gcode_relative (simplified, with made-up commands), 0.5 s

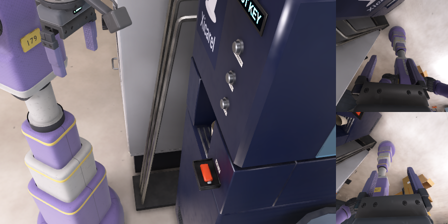R 392 -186 1412, 0 0 -100, 0 -100 0, 68. L 343 174 1462, 0 0 -100, 0 -100 0, 68. Camera 699 -489 1716, -30 63 -72, 89 46 4

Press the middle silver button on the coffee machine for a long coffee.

T1 G91 G1 X13.1 Y23.5 Z-18.9 A2.5 B-5.9 C1.7 S23.9
T2 G91 G1 X0.4 Y0.4 Z0.2
